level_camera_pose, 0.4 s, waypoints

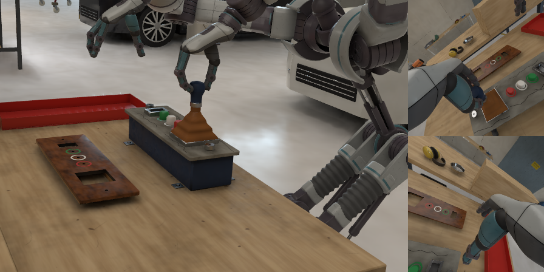R -241 316 1737, 0 100 0, -96 0 -30, 119, tips 21 -14 152, 30 130 154, 6 130 155. L 2 350 1515, 0 100 0, 92 0 39, 35, tips 22 -30 153, 31 -85 155, 5 -85 154. Base. Camera 606, 2 31 95, 100 -6 0
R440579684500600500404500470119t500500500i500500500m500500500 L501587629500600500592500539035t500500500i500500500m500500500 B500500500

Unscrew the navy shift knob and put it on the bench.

L500587628500600500545500589021t504467490i498522493m501511496
